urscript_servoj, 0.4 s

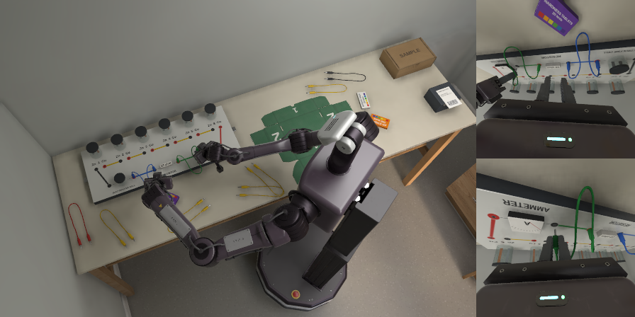R joints 38 -8 -56 59 22 -67 43, 648 73 937, 64 -8 -77, 13 99 0, 10. L joints 61 54 -63 70 -54 7 54, 660 295 1014, 46 -46 -76, 71 71 0, 20. Torso joints 839. Base. Camera -49 660 2612, 28 -36 -89, -79 -62 0
servoj([0.6693, -0.1409, -0.9816, 1.0268, 0.3807, -1.1718, 0.7464]) # right
rq_move(231) # right
servoj([1.0683, 0.9413, -1.0945, 1.2274, -0.9461, 0.1160, 0.9417]) # left
rq_move(209) # left
set_torso([0.839])
set_base([0.000, 0.000, 0.0000])

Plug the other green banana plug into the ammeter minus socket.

servoj([0.6615, -0.1523, -0.9799, 0.9796, 0.3757, -1.1281, 0.7567]) # right
rq_move(255) # right
set_base([0.000, 0.000, -0.0005])
